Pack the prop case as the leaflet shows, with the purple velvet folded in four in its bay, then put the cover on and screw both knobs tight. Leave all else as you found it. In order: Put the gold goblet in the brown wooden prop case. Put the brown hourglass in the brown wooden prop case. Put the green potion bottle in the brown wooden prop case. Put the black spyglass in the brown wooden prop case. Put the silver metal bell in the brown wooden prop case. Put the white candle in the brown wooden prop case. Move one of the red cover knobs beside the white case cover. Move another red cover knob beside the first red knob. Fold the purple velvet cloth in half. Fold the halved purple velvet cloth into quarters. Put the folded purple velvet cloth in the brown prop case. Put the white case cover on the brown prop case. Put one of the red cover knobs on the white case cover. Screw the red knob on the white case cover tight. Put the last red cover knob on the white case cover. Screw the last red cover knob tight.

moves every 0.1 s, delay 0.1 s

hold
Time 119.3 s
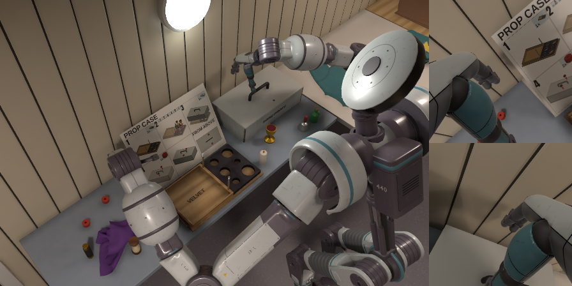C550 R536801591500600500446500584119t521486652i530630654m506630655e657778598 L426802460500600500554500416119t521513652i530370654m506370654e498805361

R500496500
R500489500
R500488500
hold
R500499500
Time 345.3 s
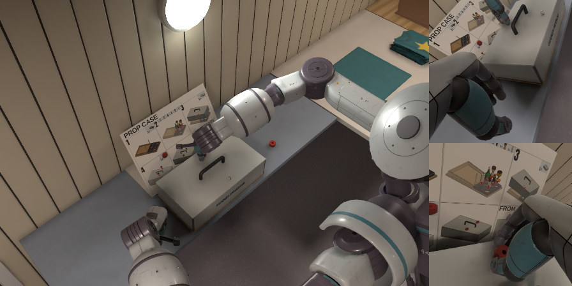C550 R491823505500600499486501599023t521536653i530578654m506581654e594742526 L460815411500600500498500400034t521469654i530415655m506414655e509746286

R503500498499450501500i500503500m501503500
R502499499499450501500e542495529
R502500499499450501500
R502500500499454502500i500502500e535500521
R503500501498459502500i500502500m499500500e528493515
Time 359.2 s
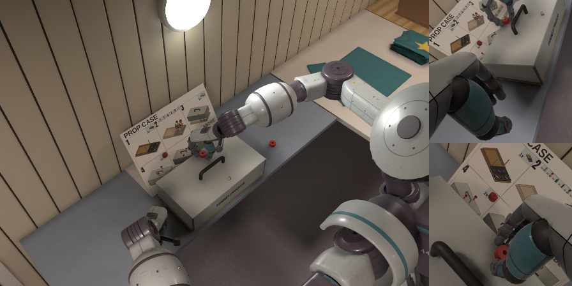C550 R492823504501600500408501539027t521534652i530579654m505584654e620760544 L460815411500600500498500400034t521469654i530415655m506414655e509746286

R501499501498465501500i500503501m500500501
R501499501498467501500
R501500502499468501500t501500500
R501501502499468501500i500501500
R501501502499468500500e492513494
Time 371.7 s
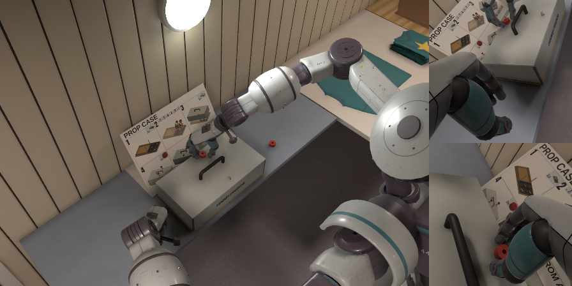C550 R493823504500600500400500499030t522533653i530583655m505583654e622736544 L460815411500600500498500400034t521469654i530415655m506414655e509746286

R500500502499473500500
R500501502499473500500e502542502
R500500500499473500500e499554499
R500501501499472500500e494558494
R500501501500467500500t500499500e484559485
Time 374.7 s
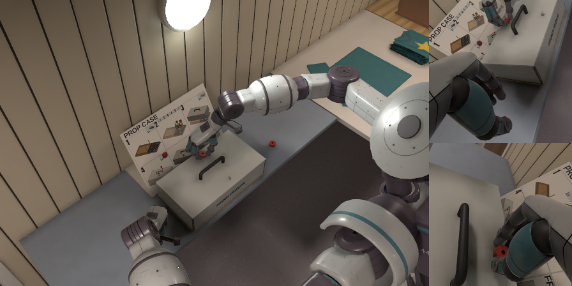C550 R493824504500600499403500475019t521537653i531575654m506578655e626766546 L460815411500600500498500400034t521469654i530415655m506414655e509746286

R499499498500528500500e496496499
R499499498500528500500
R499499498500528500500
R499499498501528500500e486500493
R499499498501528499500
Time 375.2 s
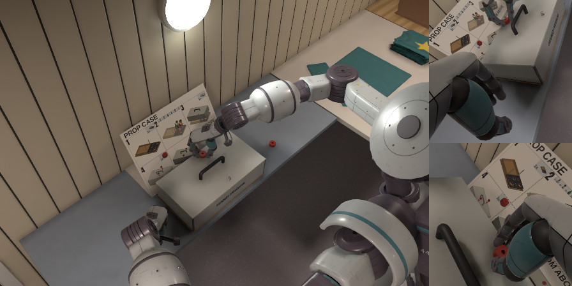C550 R492823504499600498404500527019t521537653i531575654m506578655e624766545 L460815411500600500498500400034t521469654i530415655m506414655e509746286

R499499498501528499500
R499499499500528499500m500491496e478500488
R499499499500528499500
R499499498501528499500
R499499499501528499500e474501484
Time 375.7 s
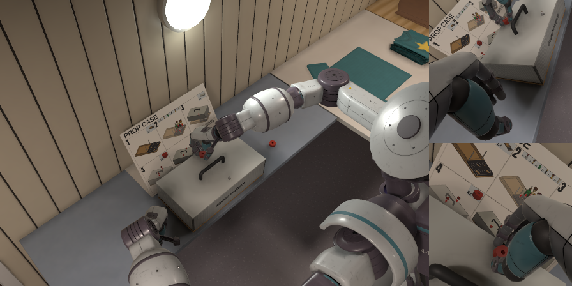C550 R492824505499600498430501572018t521538653i531575654m505578654e615766539 L460815411500600500498500400034t521469654i530415655m506414655e509746286

R499499499501528499500
R499499499500528499500
R499499499500528499500
R499499499500528498500e474500479
R499499499501528498500e474489480
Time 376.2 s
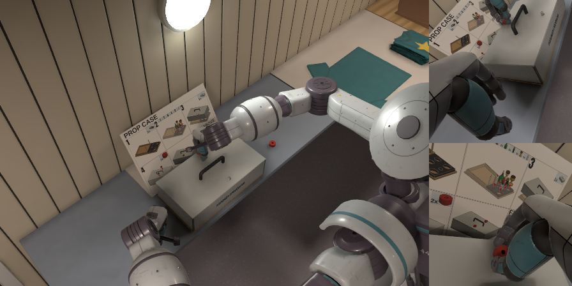C550 R491824505498600498475502597018t521538653i531575654m505578654e603769531 L460815411500600500498500400034t521469654i530415655m506414655e509746286

R499499499501526499500e476482483
R499499498500516499500
R500499498500506499500
hold
hold
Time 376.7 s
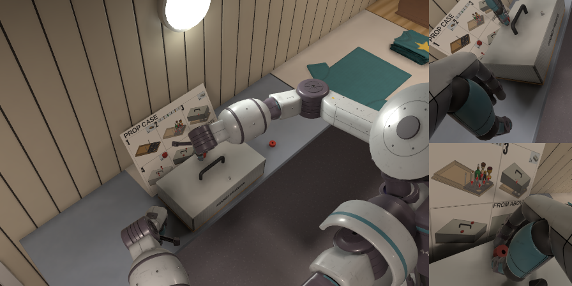C550 R491824505499600499510501600018t521538652i531575654m505578654e594765524 L460815411500600500498500400034t521469654i530415655m506414655e509746286

R500499498500501499500t503515496i499491497m501493498e498492499
Rt501505499i500497499m500498499e497487499
R500499498499497500500t500499500i500501500m500501500e501484503
R500499498499489500500e508486509
R500499498500473500500t500499500
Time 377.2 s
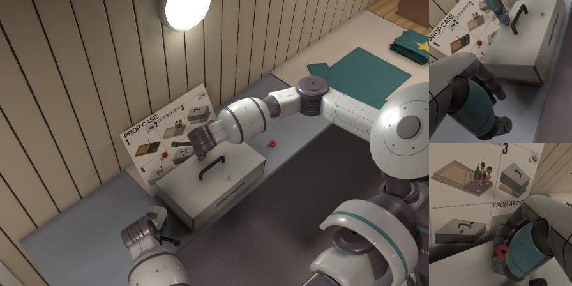C550 R491824505500600499509501600021t521537653i531577654m505580655e594761524 L460815411500600500498500400034t521469654i530415655m506414655e509746286

R501500498500458500500t500499500i500500499m500500499
R501500498499451501500t500497500i500502500m500502500
R502500499499450501500t500496500i500503500m500503500
R502500499499450501500t500498500i500503500m500503500
R502500499499451501500t500499500i500501500e541499524
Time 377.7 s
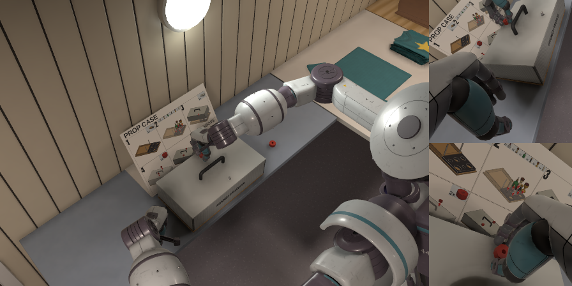C550 R492824504501600500440501580026t521534653i531580654m505583655e609757537 L460815411500600500498500400034t521469654i530415655m506414655e509746286

R502500500498454502500i500502500
R502499501498458502500t501499500i499502500m501500500e529499515
R502501502498462501500
R501499502498466501500
R500500502498468501500
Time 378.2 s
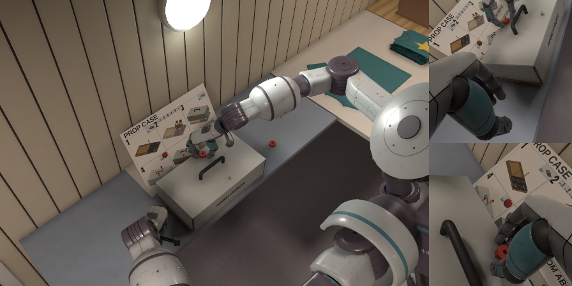C550 R493824504500600500401500510030t521533653i530583654m506584654e624756546 L460815411500600500498500400034t521469654i530415655m506414655e509746286

R501500502499469501500e503506501
R501501502499469500500
R500500502499469500500
R500500501499468500500e488529490
R500500501499465499500e481542483
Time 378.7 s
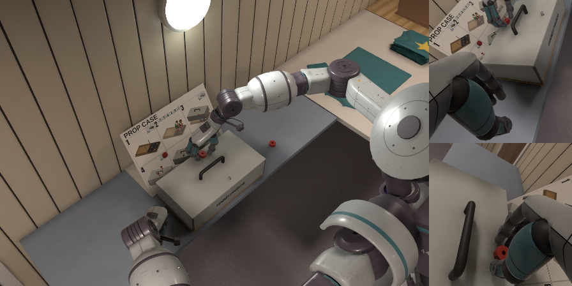C550 R493823504499600500412499453031t521533653i530583654m506584654e624761546 L460815411500600500498500400034t521469654i530415655m506414655e509746286

R500501501500462499500
R500503501500459499500
R499499501500455499500
R500500500500463499500
R500499499500482499500
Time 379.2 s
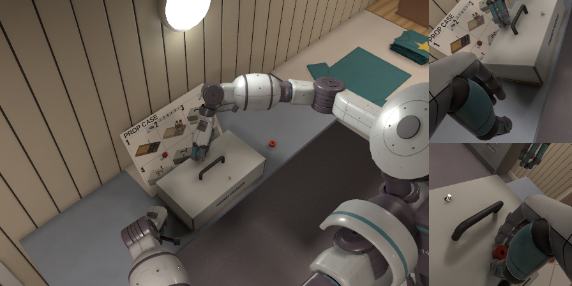C550 R493824505498600499466498406031t521532653i530583654m506584654e610773535 L460815411500600500498500400034t521469654i530415655m506414655e509746286

R501500500500495498500
hold
hold
R500500500500502499500t500502500i500498500m500497500
R499500500500503500500t500504500i500496500m500495500
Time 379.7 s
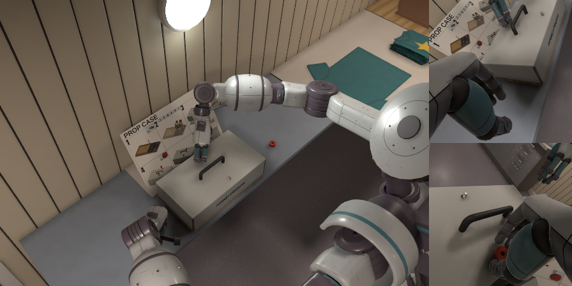C550 R494823505499600498482498402031t521532653i530583654m506584654e604772531 L460815411500600500498500400034t521469654i530415655m506414655e509746286

R500500500500508500500
R501500499500514500500t500498500i500496500m500495500
R501500499500521500500t500498500i500496500m500496500e521501514
R500500499500525500500i500496500
R500499499499527500500t501509499i500497499m500498499
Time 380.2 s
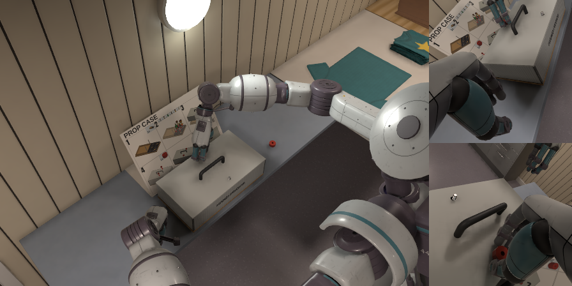C550 R493824505500600499462499408025t521532653i530578654m506578655e610773535 L460815411500600500498500400034t521469654i530415655m506414655e509746286

R500501499499528500500t502518496i499493497m500496498
R500500500500528501500t502524494i499489496m500494497e524496515
R499500499500528501500t502521494m500493497
R499500499499528501500t502520494i500488496m501491497e518490512
R499500499499528501500t501520494i500487496m501490497
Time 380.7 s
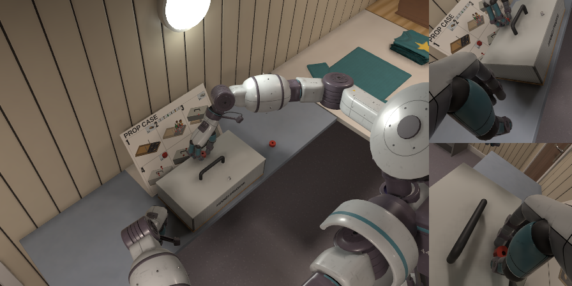C550 R493824504500600499421500439018t522537653i530575653m506577654e622772542 L460815411500600500498500400034t521469654i530415655m506414655e509746286

R499500500500528501500t502521494i500488496
R499500500500528500500m500490496
R500500500500528500500
R500500500500528500500e500493501
R499500500500528500500
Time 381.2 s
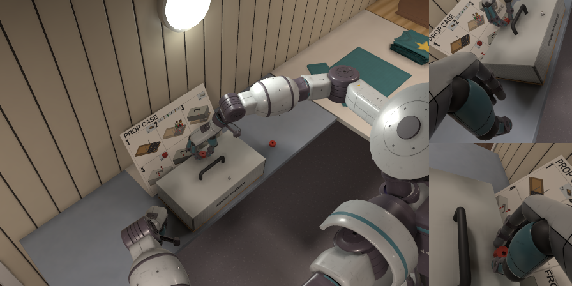C550 R493824504500600498401499486018t520537653i530574653m506578655e626767546 L460815411500600500498500400034t521469654i530415655m506414655e509746286

R499500500500528500500
R500500500500528499500
R500500501500528499500t507521494i499490497e486499493
R500500501501528499500
R500500501501527499500t509521494i499491497m500487495
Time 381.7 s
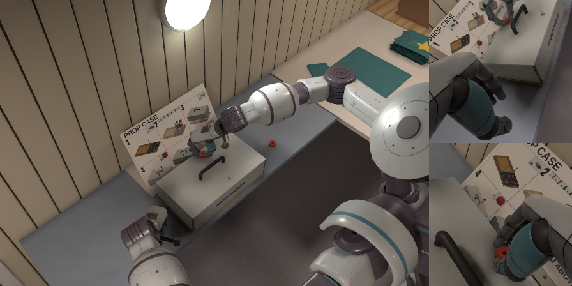C550 R492824504499600498407500536018t517538652i530573653m506579655e622766544 L460815411500600500498500400034t521469654i530415655m506414655e509746286

R501500500501521499500
R501500500500490500500e507498504
hold
hold
R501500500
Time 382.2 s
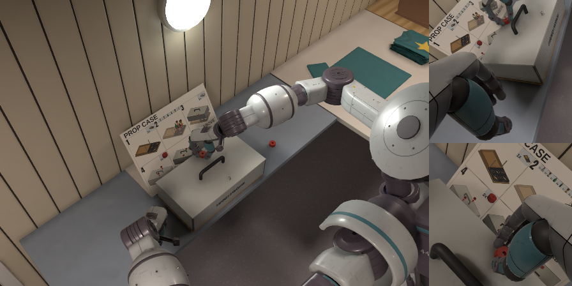C550 R492824504499600498411499546017t520538653i530573653m505578655e621766543 L460815411500600500498500400034t521469654i530415655m506414655e509746286

hold
R501500500500504499500
R501500500500509500500
R500500500500513500500
R500500500500515499500
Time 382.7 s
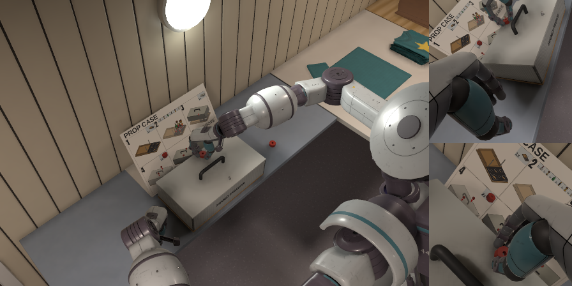C550 R492824504499600498414500551017t519538653i530573653m505579655e620767542 L460815411500600500498500400034t521469654i530415655m506414655e509746286

R500500500500499500500t509520494
hold
hold
hold
hold
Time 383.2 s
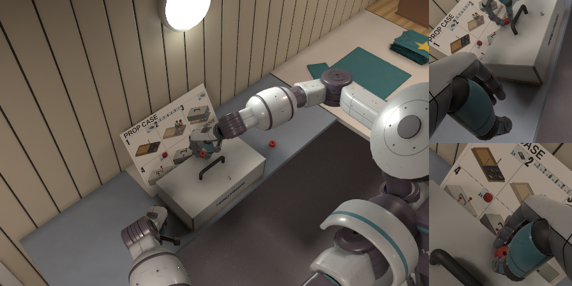C550 R492824504498600498416499554017t519538653i530572653m505579655e619768542 L460815411500600500498500400034t521469654i530415655m506414655e509746286

Rt507518495i499493498m501489496
Rt503508498i500497499m500495498
Rt500499500i501500500m499500500
Ri500501500m500501500
Rt501499500
R501499500i499501500m500501500
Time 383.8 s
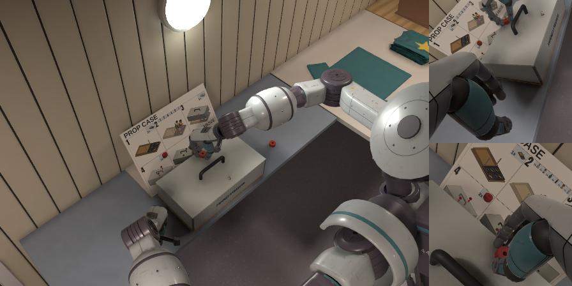C550 R491824504498600498416500554021t519536653i530573654m505581655e619768542 L460815411500600500498500400034t521469654i530415655m506414655e509746286

Rt501498500i500502500m500502500
Rt501495500i500509500m500505499
R500500500t501493500i500514500m501508499
Rm501505499
Rt501497500i500505501m501502500
R501497501t501498500i500501501
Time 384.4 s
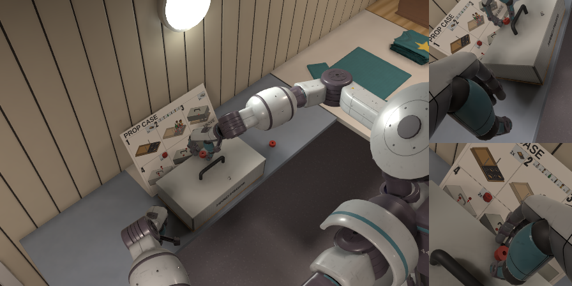C550 R492823504498600498416500554037t520530653i530587654m506588654e619768542 L460815411500600500498500400034t521469654i530415655m506414655e509746286

R508483506t501496500i500503500m500503500e507488506
R517470514500502500500e516481511
R532476525500504500500i500503500e532486517
R545492535500504500500e546495520
R551501540500505499500e552499520
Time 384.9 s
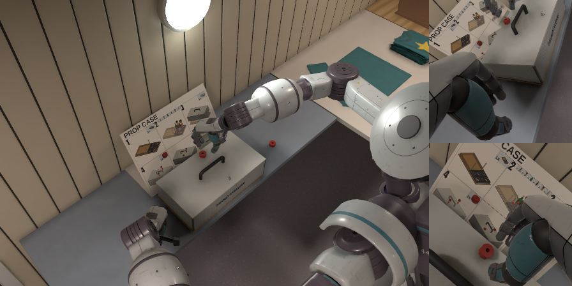C550 R499814510498600499418499557045t521526653i530591654m506591654e627762546 L460815411500600501498501400034t521469654i530415655m506414655e509746286

R551500541500505499500e555498518
R550500540500505499500e555498515
R550500539501505500500e554497511
R550501538501505499500e556497509
R550504536500505499500e553499505
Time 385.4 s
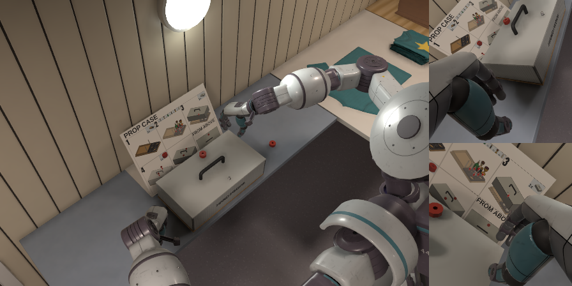C550 R526815531498600500423498564045t521525653i530591655m506591654e656762556 L460815411500600500498500400034t521469654i530415655m506414655e509746286

R550514527500506499500e551504502
R550525516500506499500e548508499
R549535507500505499500e546511497
R549539502500505500500e545513494
R549541499501505500500e543514492
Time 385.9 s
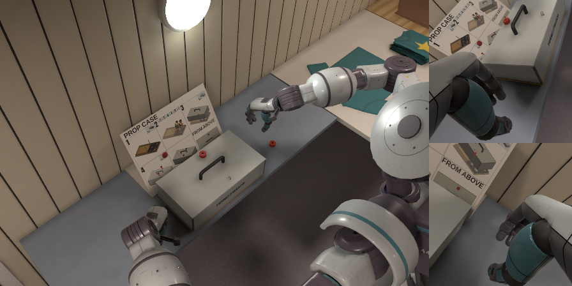C550 R553824544498600501430498571045t521525653i530591655m506591654e684764557 L460815411500600500498500400034t521469654i530415655m506414655e509746286

R546538499501505499500e539510492
R529524500500503499500
hold
hold
hold
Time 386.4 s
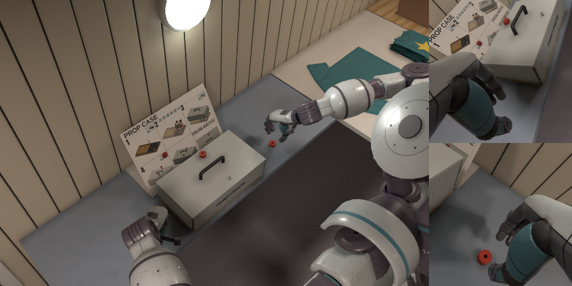C550 R571839544498600502435498576046t521525653i530591655m506591654e700769554 L460814411500600500498500400034t521469654i530415655m506414655e509746286

R500500500
hold
hold
R501500501
R501500501
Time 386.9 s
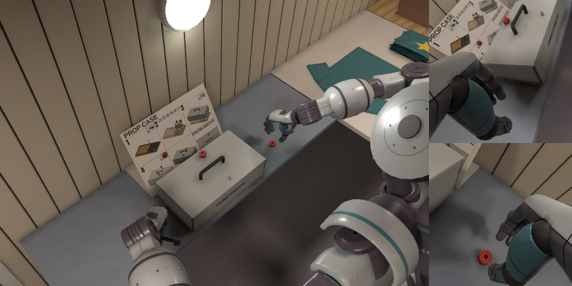C550 R571839544499600502435498576046t521525653i530591655m506591654e700769554 L460815411500600500498500400034t521469654i530415655m506414655e509746286

hold
hold
R495514496t500503500i500497500m500497500
R491527493i500498500m500499500
R492530494t501510499i500494499m500497499
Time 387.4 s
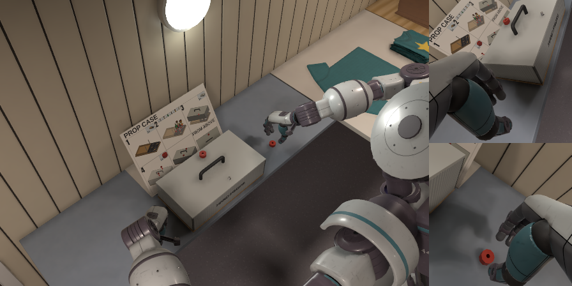C550 R570843543499600501435498576043t521526653i530590655m506590654e700770554 L460815411500600500498500400034t521469654i530415655m506414655e509746286

R496522498t500501500i500498500m500498500
R499513500t500504500i500496500m500498500e498503500
Rt500511498i500492498m500495499
R500500499t500498500i500501500m500501500
Rt500495501m500500501
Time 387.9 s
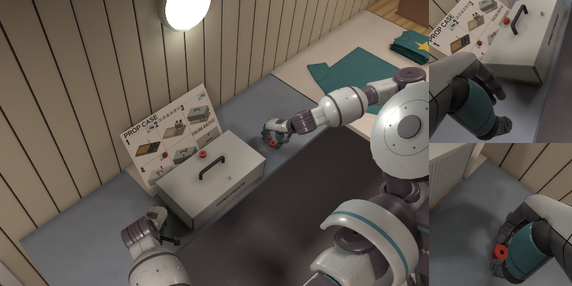C550 R569851542499600502435498576027t522536652i530582653m506586654e696774553 L460815411500600500498500400034t521469654i530415655m506414655e509746286

hold
hold
hold
R499500500
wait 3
Rt500504500i500497500m500496500
R500500500500501500500t500506500i500496500m500494500
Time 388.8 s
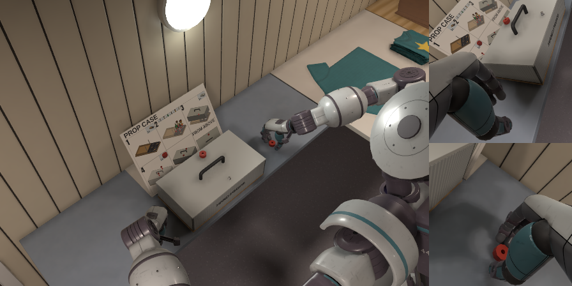C550 R568851542499600502435498576038t522529653i530587654m506587655e696774553 L460815411500600500498500400034t521469654i530415655m506414655e509746286

Ri500496500m500494500
R500500500500500500500t500505500i500496500m500494500
Rt500504500i500496500m500494500
Rt500504500i500496500m500494499
Rt499499500i500496500m500499499
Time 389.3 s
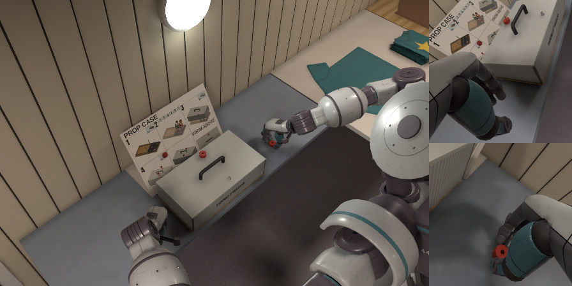C550 R568851542499600502435498576024t522536653i530581654m506579655e696775553 L460815411500600500498500400034t521469654i530415655m506414655e509746286

Ri500496500
Ri500496500
Ri500495500
Rt500503499i500500499
Rt501508498i500498499m500498499
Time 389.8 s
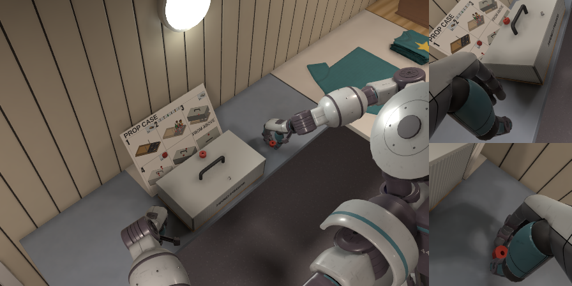C550 R568851542499600502435498576023t521534654i530576655m506578654e696775553 L460815411500600500498500400034t521469654i530415655m506414655e509746286

Rt501511498i500497499m500497499
Rt501510498i500495499
Rt501510498i500494498
Rm500496499
hold
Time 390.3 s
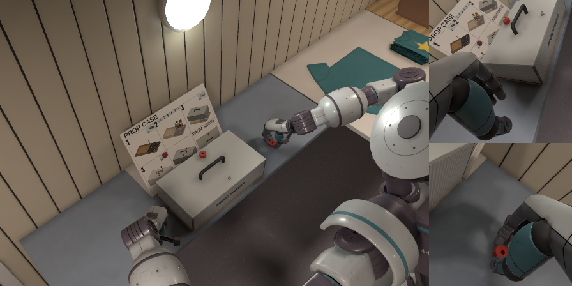C550 R568851542499600502435498576020t522537653i530576654m506578654e696775553 L460815411500600500498500400034t521469654i530415655m506414655e509746286

hold
R500473500
R499447500e504476505
R497439496500499500500
R494449491500496500500t501511497i499493498m500496498
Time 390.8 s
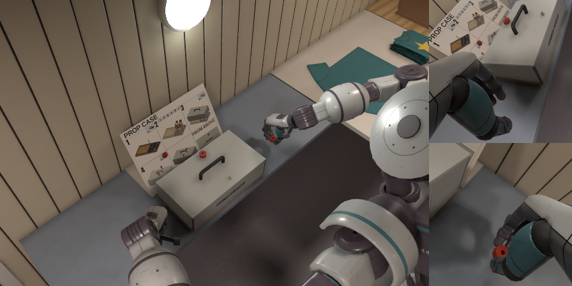C550 R568840542498600502435498576020t522537653i530576654m506578655e697770554 L460815411500600500498500400034t521469654i530415655m506414655e509746286

R488465486500485499500t501513497i499492498m501495498
R483480481500475499500e495487502
R479490475499470499500e493490503
R476493473499468500500m500495498e489493503
R475495471499468500500e485495503
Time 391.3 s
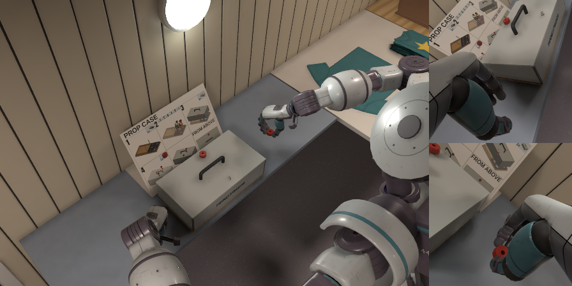C550 R561823533499600502414498552019t522537653i530576654m506578654e694762556 L460815411500600500498500400034t521469654i530415655m506414655e509746286

R475494470499469501500e481494503
R475495471499469501500e478494503
R475496471499468500500
R475495472499468500500
R475495471499469500500
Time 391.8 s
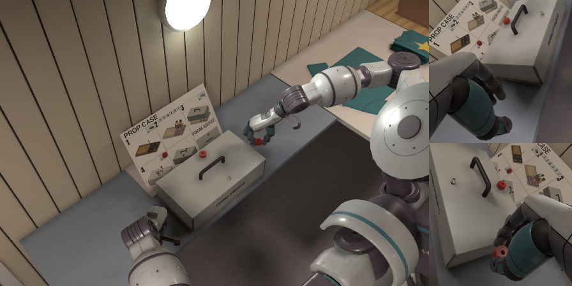C550 R548820518499600501400499495019t522537653i530576654m506578654e682759557 L460815411500600500498500400034t521469654i530415655m506414655e509746286

R475495471499469501500
R475495471499469500500
R475496471499469500500e454504496
R474495471499468500500e450506493
R474495471500469500500e448508490
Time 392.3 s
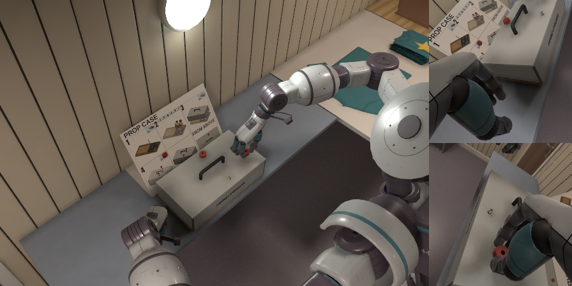C550 R535818502499600500419499441019t522537653i530576654m506578654e661760557 L460815411500600500498500400034t521469654i530415655m506414655e509746286

R475495470500469500500e446507487
R476496470500469499500e445506484
R475495471500469499500e443505480
R476498473500471500500e445505478
R479500476500475500500e452504478
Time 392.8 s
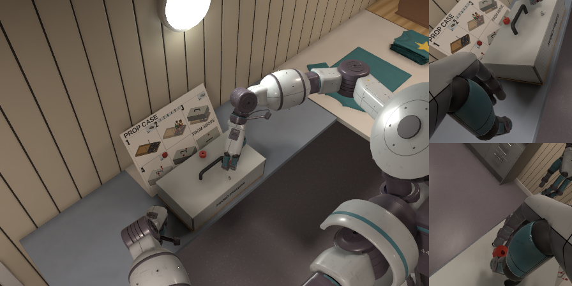C550 R522815486499600498466498406019t522537653i530576654m506578654e632763549 L460815411500600500498500400034t521469654i530415655m506414655e509746286

R488501485500485499500
R496500495
hold
Rt500509498i500495499m500497499
hold
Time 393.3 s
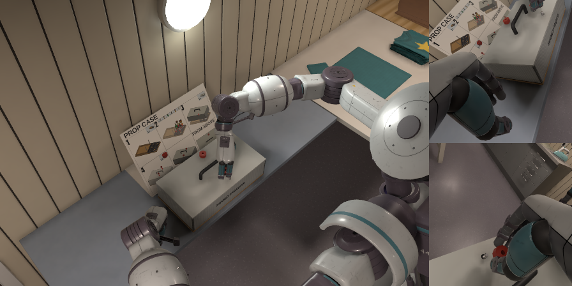C550 R516815479500600498489498401019t522537653i530576654m506578654e619765542 L460815411500600500498500400034t521469654i530415655m506414655e509746286

Ri500494498
hold
hold
R500500500
hold
